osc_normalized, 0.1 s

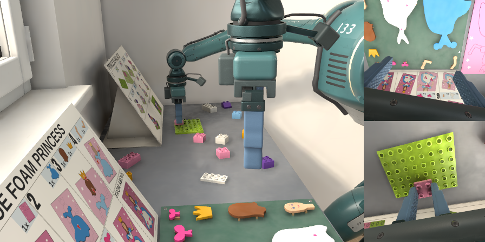R 557 -379 36, 0 -1 -100, -26 97 -1, 25. L 287 384 269, 0 0 -100, 0 100 0, 110. Base. Camera 281 865 461, 20 -93 -32, -98 -19 -4

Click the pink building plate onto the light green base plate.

[0.003, 0.001, -0.011, 0.000, 0.000, 0.000, 0.99, 0.000, 0.000, 0.000, 0.000, 0.000, 0.000, -1.00, 0.000, 0.000, 0.000]
